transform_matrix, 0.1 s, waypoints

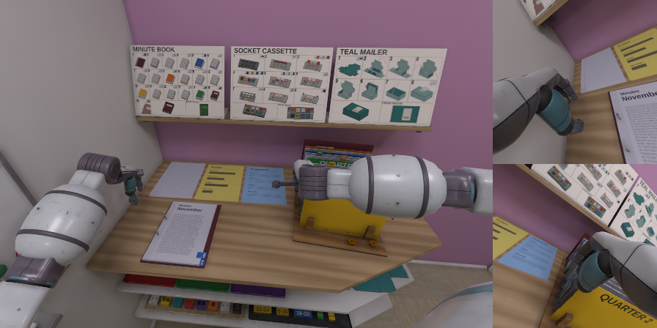R 610 -488 210, 28 -21 -94, 74 -58 35, 14, tips 22 41 153, 34 75 154, 9 75 154. L 896 65 157, 6 -2 -100, -98 20 -6, 52, tips 21 -22 153, 30 -94 154, 6 -95 154. Base. Head -26 34. Camera 126 -39 735, 75 -36 -56, -44 -90 0
right matrix: 0.613 0.739 0.278 0.610 0.790 -0.577 -0.209 -0.488 0.006 0.347 -0.938 0.210; gripper: 0.014; thumb: 0.022 0.041 0.153; index: 0.034 0.075 0.154; middle: 0.009 0.075 0.154
left matrix: -0.197 -0.979 0.056 0.896 -0.980 0.196 -0.017 0.065 0.006 -0.058 -0.998 0.157; gripper: 0.052; thumb: 0.021 -0.022 0.153; index: 0.030 -0.094 0.154; middle: 0.006 -0.095 0.154
base: 0.000 0.000 0.000
head: -0.452 0.593

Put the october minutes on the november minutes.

right matrix: 0.614 0.739 0.278 0.597 0.789 -0.578 -0.208 -0.505 0.007 0.347 -0.938 0.210; gripper: 0.016; thumb: 0.022 0.040 0.153; index: 0.034 0.076 0.154; middle: 0.009 0.076 0.154
left matrix: -0.198 -0.979 0.055 0.895 -0.980 0.198 -0.017 0.063 0.006 -0.057 -0.998 0.156; middle: 0.006 -0.093 0.154
base: 0.000 0.000 0.001
head: -0.436 0.599
